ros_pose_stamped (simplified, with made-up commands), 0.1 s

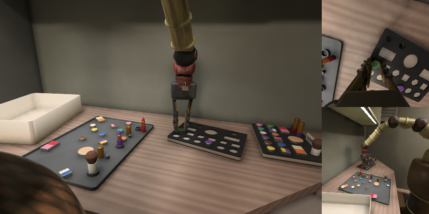R 766 -12 43, 0 0 -100, 38 -93 0, 24. Base. Camera 80 -189 350, 89 34 -31, 37 -93 2
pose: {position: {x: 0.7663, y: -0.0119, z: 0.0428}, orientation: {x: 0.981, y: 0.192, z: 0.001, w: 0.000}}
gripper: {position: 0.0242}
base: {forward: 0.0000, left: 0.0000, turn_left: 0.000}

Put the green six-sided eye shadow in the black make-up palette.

pose: {position: {x: 0.7661, y: -0.0120, z: 0.0419}, orientation: {x: 0.981, y: 0.192, z: 0.001, w: 0.001}}
gripper: {position: 0.0392}
base: {forward: -0.0001, left: -0.0001, turn_left: 0.000}
